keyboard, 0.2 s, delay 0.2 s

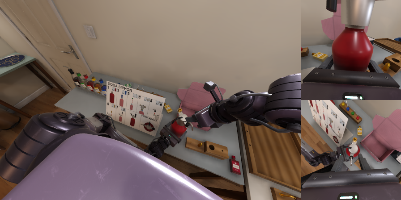R 185 386 211, -22 90 38, 86 -1 51, 46. L 180 617 260, 72 17 67, 68 0 -73, 93. Base. Camera 725, 0 79 62, 100 0 0

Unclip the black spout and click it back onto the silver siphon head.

R> f22 s1 x9 L> x10
